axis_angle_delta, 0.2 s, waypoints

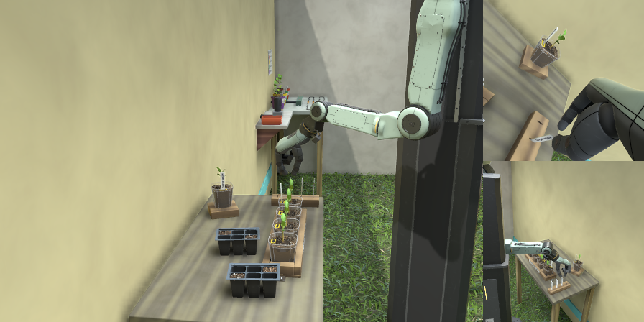R -15 -493 130, -21 -6 -98, 26 -96 0, 2, tips 19 41 149, 21 72 150, 8 53 89, -14 49 80. Base. Camera 1457 215 633, -82 -51 -27, -52 85 -3

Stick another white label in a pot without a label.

position: 0.0 0.0 -2.0; rotation: -0.99 0.11 -0.11 0.1; gripper: 0.3; thumb: 0.0 0.0 0.0; index: 0.0 0.0 0.0; middle: 0.0 0.0 0.0; ring: 0.0 0.0 0.0
base: 0.0 0.0 0.0
